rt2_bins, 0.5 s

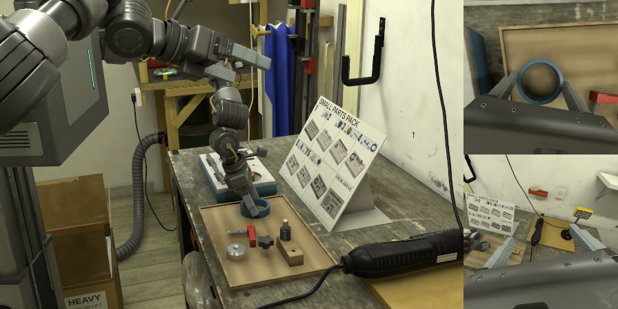R 515 -237 534, 82 37 -43, 53 -78 34, 110. L 512 211 39, 38 0 -92, 0 -100 0, 87. Camera 549 -1079 722, -7 92 -38, 100 6 -4

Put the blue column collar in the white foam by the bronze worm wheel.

0 128 128 128 128 128 128 0 124 147 175 125 127 134 76
